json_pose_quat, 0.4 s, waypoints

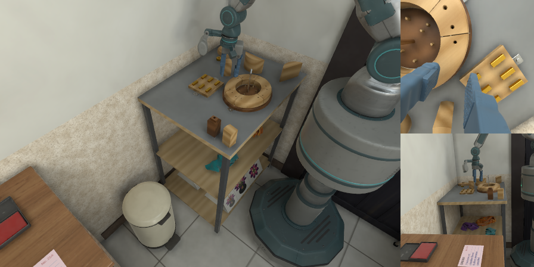R 538 171 93, 5 5 -100, 69 72 7, 42. Base. Camera -133 792 705, 54 -39 -75, -59 -81 0
{"arm": {"position": [0.538, 0.171, 0.093], "rotation": [0.014, 0.371, 0.928, 0.031], "gripper": 0.042}, "base": [0.000, 0.000, 0.000]}

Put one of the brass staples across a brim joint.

{"arm": {"position": [0.600, 0.250, 0.085], "rotation": [-0.002, -0.013, 0.998, 0.057]}}
